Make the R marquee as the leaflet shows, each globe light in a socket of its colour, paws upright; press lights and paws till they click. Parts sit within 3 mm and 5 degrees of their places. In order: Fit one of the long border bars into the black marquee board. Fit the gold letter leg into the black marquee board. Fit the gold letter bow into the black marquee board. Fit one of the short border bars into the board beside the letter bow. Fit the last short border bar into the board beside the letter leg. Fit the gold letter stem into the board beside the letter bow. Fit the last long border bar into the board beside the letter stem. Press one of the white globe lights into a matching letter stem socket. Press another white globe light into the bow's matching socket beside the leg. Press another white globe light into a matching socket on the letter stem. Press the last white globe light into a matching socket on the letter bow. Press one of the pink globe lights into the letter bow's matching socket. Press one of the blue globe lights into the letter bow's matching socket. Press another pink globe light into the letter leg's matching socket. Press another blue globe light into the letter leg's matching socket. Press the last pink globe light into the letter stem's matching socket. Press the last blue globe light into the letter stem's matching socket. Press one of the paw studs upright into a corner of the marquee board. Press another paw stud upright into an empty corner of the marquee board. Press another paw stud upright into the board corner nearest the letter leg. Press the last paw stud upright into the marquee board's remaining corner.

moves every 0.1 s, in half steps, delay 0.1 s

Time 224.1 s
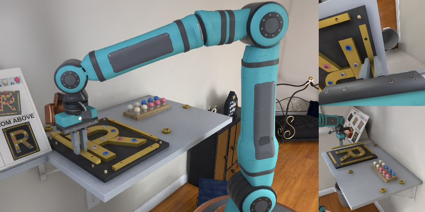C519 R443599426500600500434500425013

hold
hold
hold
R502504501500498500500
R502512501
R502516501
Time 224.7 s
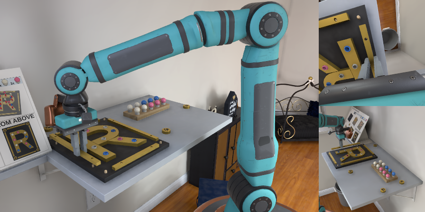C519 R443600426500600500434500425013

R502514501
R502512501
R502510501
R502510501
R503510499
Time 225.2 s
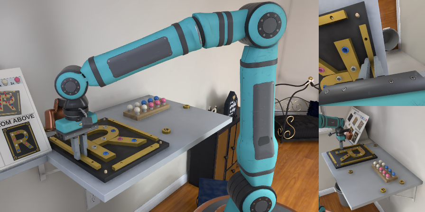C519 R443603426500600500434500425013

hold
hold
hold
R502498501500500500510
R502498501500500500509
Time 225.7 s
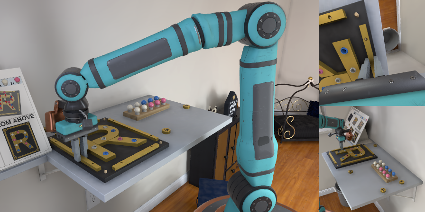C519 R443605426500600500434500425014

hold
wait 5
R504496501
hold
hold
R504478501
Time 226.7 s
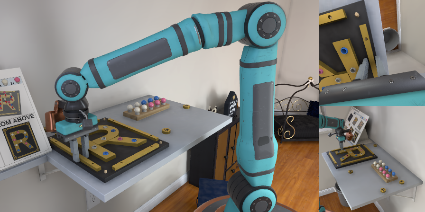C519 R443605426500600500434500425022

R505458504
R511432522500504500500
R519418544500508500513
R534428583500516500500
R546450616500522500500
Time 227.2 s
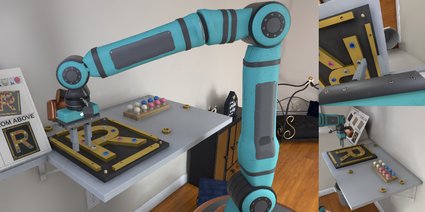C519 R444595430500600500433500426035

R557476643500528500500
R560488656500530500500
R563496659502532501500
R564496662502532501500
R564498662503532499500
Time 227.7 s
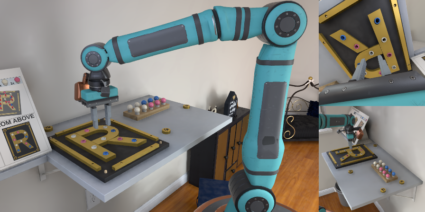C519 R455590458500600499420499440035

R564498664503530499500
R564500664503530499500
R564498664502530501500
R564498662502532501500
R563498659503532499500
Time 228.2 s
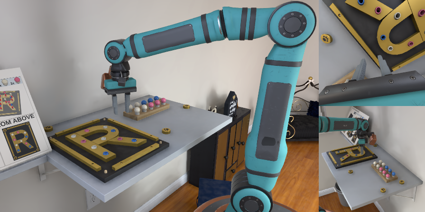C519 R467590490500600499409499459035

R560500651503530499500
R553502636503526499500
R540504600503518499500
R526506564503512499500
R513508531
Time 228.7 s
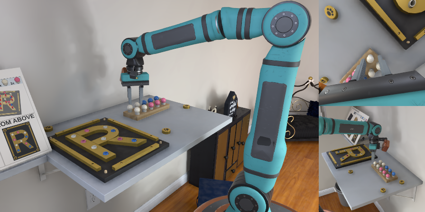C519 R477591516500600499403500476035

R507508514
hold
hold
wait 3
R501498498
hold
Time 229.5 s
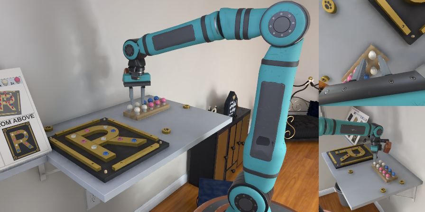C519 R479592519500600500403500478035

R499498497
hold
R501498498
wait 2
R501512498
R501526498
R501538498
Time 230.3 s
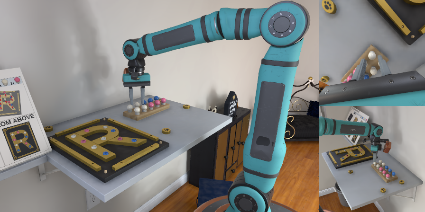C519 R478592519500600500403500478035

R501542498
R501536498
R501528498
R503516499
hold
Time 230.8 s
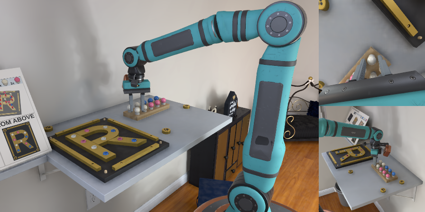C519 R478600519500600500403500478035

hold
R500498500500500500465
R500498500
hold
hold
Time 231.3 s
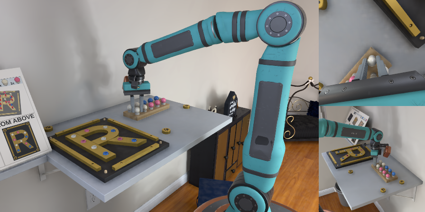C519 R478601519500600500403500478024

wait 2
R503484499
R501468496
R492448488
R481440473
R453448445
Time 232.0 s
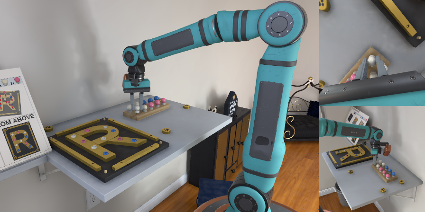C519 R478598519500600500403500478024

R430464416
R408482390
R397492375
R393496369
R392496366
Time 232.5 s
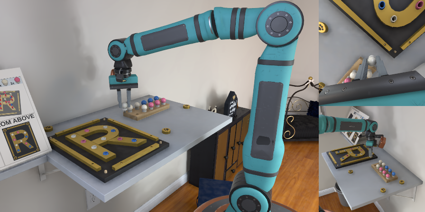C519 R464591503501600501403501478024

R390498365
R390498365
R390500367
R393500371
R406500385
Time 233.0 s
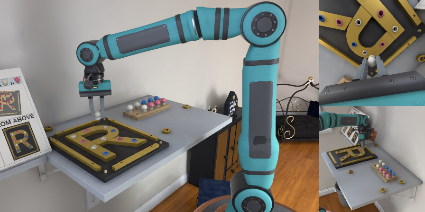C519 R442591477501600501403501478024

R424500405
R450502437
R473504465
R490508487
R497506497
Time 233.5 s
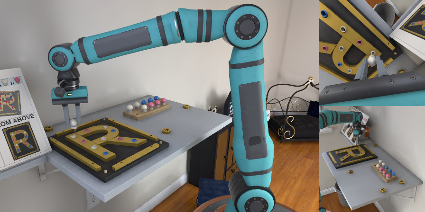C519 R428591459501600500403501478024

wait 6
R504498501
hold
R504496501
R504496501
hold
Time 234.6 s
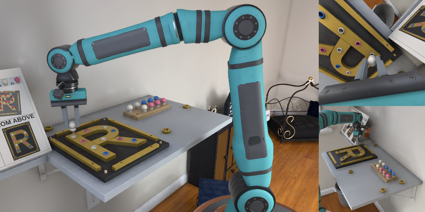C519 R427592458500600500403500478024

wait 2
R502504501
R502512501
R502516501
R502516501
R504516501
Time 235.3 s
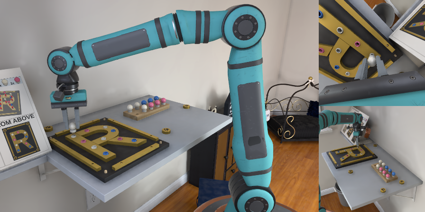C519 R427594459500600500403500478024

R504518500
R504518500
R504522501
R504520501
R504520501
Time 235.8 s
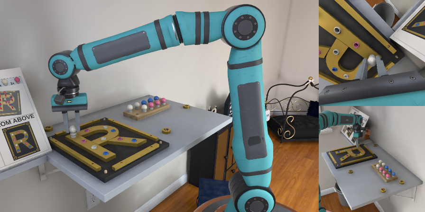C519 R427597459500600500403500478024

hold
hold
hold
R504504501
R504496501
R504494501
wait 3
R504496501500500500510
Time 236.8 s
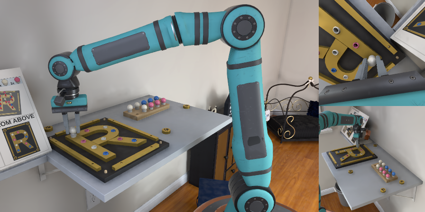C519 R427598459500600500403500478024

hold
R503498499
hold
hold
hold
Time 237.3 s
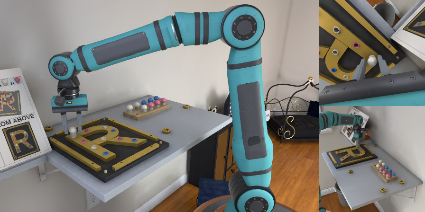C519 R427598459500600500403500478034

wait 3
R502484501
R503472503
R507454509
R515446521
R534454548
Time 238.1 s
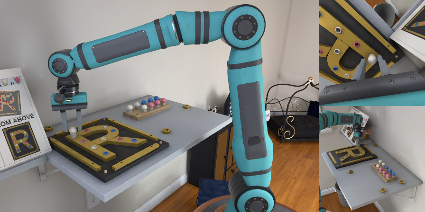C519 R427595459500600500403500478034

R554468580
R572482611
R583490630
R590494642
R593498645
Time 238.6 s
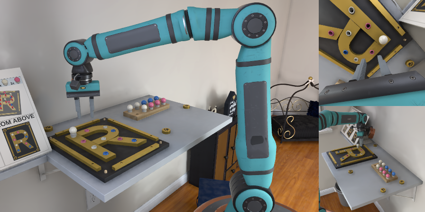C519 R437589475500600499403500478034

R594498648
R596498648
R594498648
R593498645
R588500635
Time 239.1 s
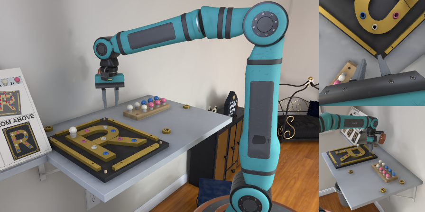C519 R455589504500600499403500478034

R577500619
R557506588
R536512555
R517516526
R507514509
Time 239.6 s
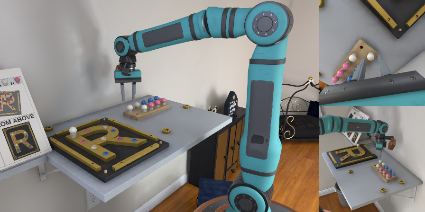C519 R469590525500600499403500478034

hold
hold
hold
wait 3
R501500498
hold
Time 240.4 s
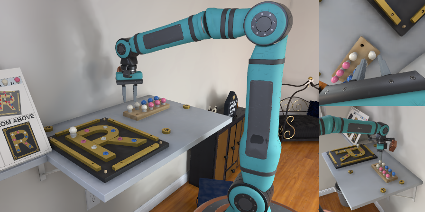C519 R470592527500600500403500478034

hold
R501498498
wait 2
R501510498
R501524498
R501538498
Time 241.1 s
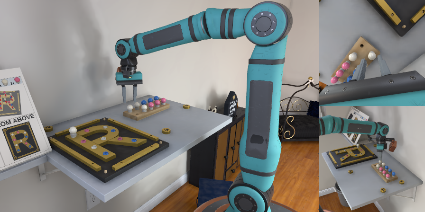C519 R470593526500600500403500478034

R501542498
R503536499502502501500
R503528499
hold
hold
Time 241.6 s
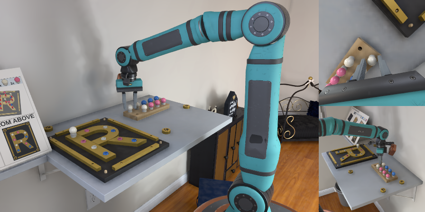C519 R470600526500600500402500478034

hold
R503500499500500500466
hold
hold
hold
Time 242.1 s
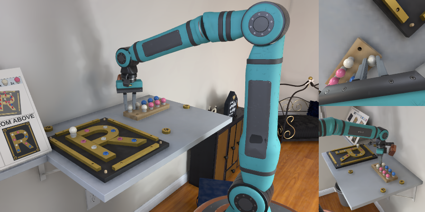C519 R470601526500600500402500478024

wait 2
R501484498
R501468496
R497448486
R494438467
R485446429
R479464390
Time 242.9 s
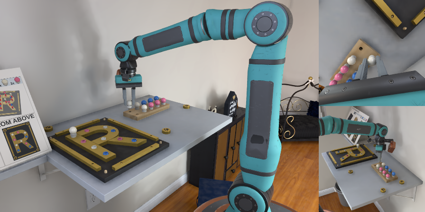C519 R469594524500600500402500479024

R472480360
R469490341
R468496334
R466498331
R467498329497498501500
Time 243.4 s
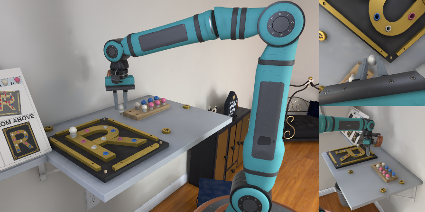C519 R463591496501600501402501478024

R467498329
R468500334
R470502344
R475504374
R483506407
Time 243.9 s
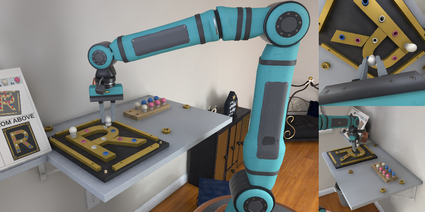C519 R456591463500600501403501478024

R491508447
R497506475
R499504491
hold
hold
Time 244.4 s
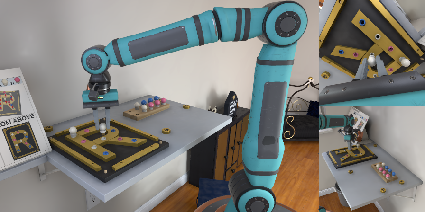C519 R454592454500600500403500478024

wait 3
R504498501
hold
hold
R504504501
R504512501
R504516501
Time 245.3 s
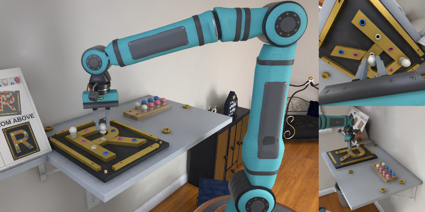C519 R454593454500600500403500478024

R502516501
R502516501
R502518501
R502520501
R504522501
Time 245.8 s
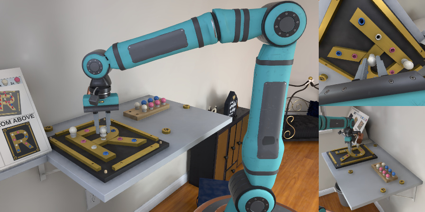C519 R454596454500600500403500478024

R504520501
R504520501
hold
R504512501
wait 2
R504504501
R504496501
hold
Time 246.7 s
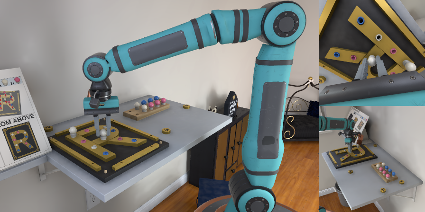C519 R454598454500600500403500478024

hold
hold
R504496501500500500510
R504498501
hold
hold
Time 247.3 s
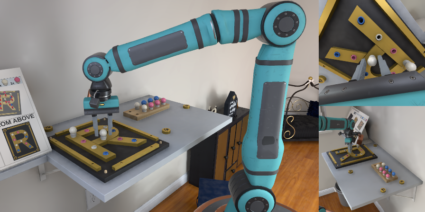C519 R455598454500600500403500478034

hold
hold
R503486499
R502472501
R505456509
R511448522
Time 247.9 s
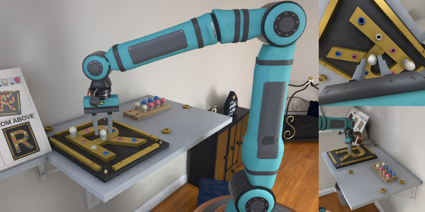C519 R455596454500600500403500478034

R524454553
R540468587
R555482621
R564492642
R567496654
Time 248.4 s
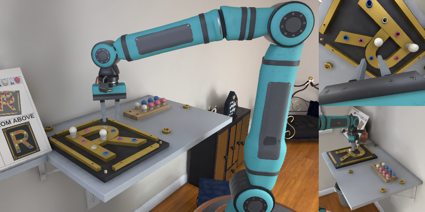C519 R461589468500600499403500478034

R570496658
R570498659
R570498659
R570498659
R570498658
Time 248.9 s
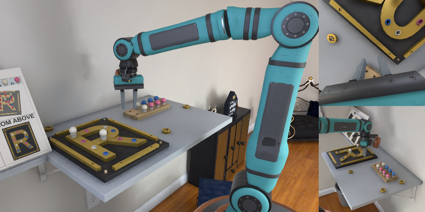C519 R474589500500600499403499478034

R566500647
R558502629
R542508594
R526512558
R514514529
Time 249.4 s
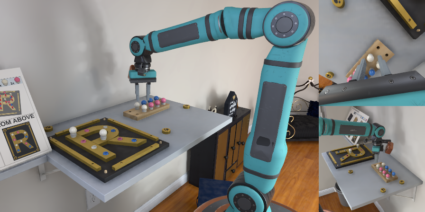C519 R485590525500600499403499478034

R506512511
R503508503
hold
hold
hold
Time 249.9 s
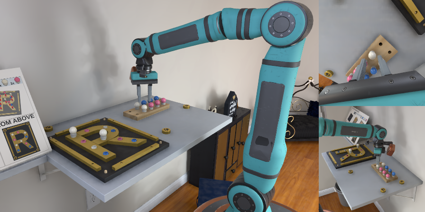C519 R486592528500600500403500478034

hold
hold
R501498498
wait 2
R500512496
R500526496
R500538496
R501542498
R500536500
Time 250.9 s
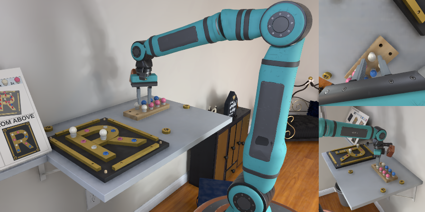C519 R486596527500600500403500478034

R502528501
R502516501
hold
hold
R501498498500502500466
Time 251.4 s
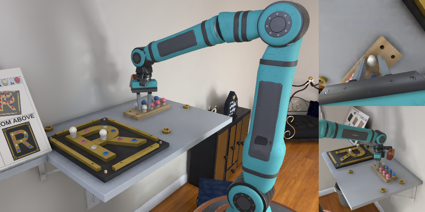C519 R486601527500600500403500478034

hold
hold
hold
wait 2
R503480499
R501462496
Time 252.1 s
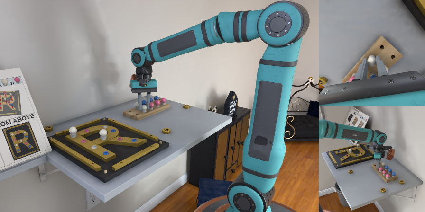C519 R485601527500600500402500478024

R497432486
R487414467
R474412431
R459424397
R448450367
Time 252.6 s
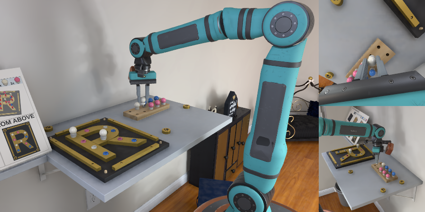C519 R484589523500600500402500479024

R442474349
R439490342
R438498337
R438500337
R438500337
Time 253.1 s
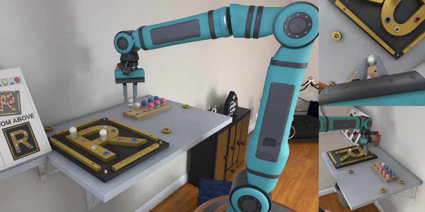C519 R472583495500600501402501478024

R438500337
R438500337
R436500336
R437500341
R442502354
